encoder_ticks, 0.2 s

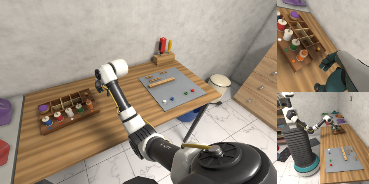R joints 37 5 90 16 -89 -15, 603 -226 932, 2 0 -100, 95 32 2, 40, tips 15 19 125, 23 74 126, 6 74 125, -10 40 63, -22 39 57. Torso joints 348. Base. Head -37 43. Camera 76 -53 1452, 56 -44 -70, -60 -80 2
2470,2102,3077,2229,1036,1873,40,15,19,125,23,74,126,6,74,125,-10,40,63,-22,39,57,348,0,0,2048,1629,2532

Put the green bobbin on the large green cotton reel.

2417,2173,3130,2236,1042,1970,40,15,20,125,24,75,126,6,74,125,-10,40,64,-21,39,59,348,0,0,2048,1630,2533
